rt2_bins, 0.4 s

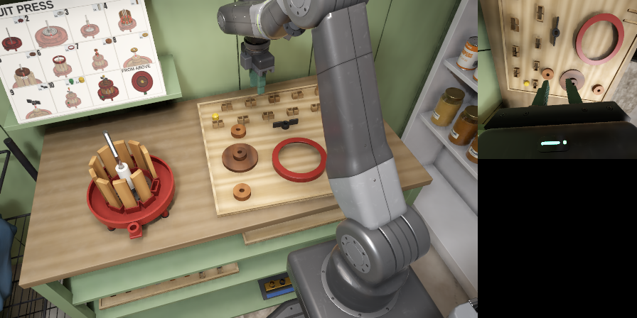R 622 55 219, 0 1 -100, -98 -19 0, 33. Base. Camera -163 300 833, 64 -14 -75, -27 -96 -5

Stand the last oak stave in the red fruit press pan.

0 167 50 121 128 129 105 186 128 128 128
